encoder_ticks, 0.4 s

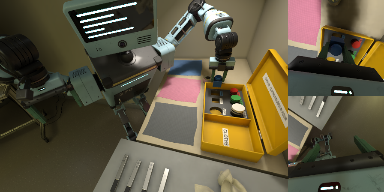R joints 37 130 32 108 139 -102 35, 359 -346 1111, 0 0 -100, 0 -100 0, 110. L joints 26 131 8 117 126 -70 156, 426 388 923, -1 1 -100, 77 64 0, 41. Torso joints 270. Base. Camera 808 -224 1397, -72 30 -63, 50 85 -16
2470,3523,2411,3276,3631,884,2444,110,2339,3544,2143,3376,3484,1250,3828,41,270,0,0,2048

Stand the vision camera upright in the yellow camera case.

2470,3522,2411,3277,3631,884,2444,110,2301,3542,2137,3394,3456,1300,3847,31,270,0,0,2048
